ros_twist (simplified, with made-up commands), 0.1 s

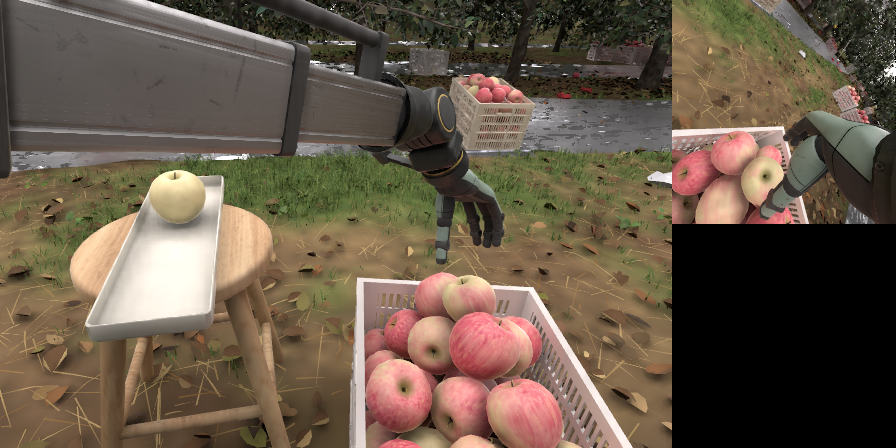R 465 -642 446, -27 -6 -96, 46 -88 -7, 93, tips 15 -7 125, 21 100 126, 4 100 126, -13 101 122. Camera -25 -320 777, 86 -20 -48, -21 -98 3

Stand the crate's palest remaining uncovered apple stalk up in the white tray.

twist: {linear: {x: -0.002, y: -0.007, z: -0.004}, angular: {x: 0.00, y: 0.00, z: 0.00}}
gripper: {position: 0.093}
thumb: {thumb_x: 0.000, thumb_y: 0.000, thumb_z: 0.000}
index: {index_x: 0.000, index_y: 0.000, index_z: 0.000}
middle: {middle_x: 0.000, middle_y: 0.000, middle_z: 0.000}
ring: {ring_x: 0.000, ring_y: 0.000, ring_z: 0.000}
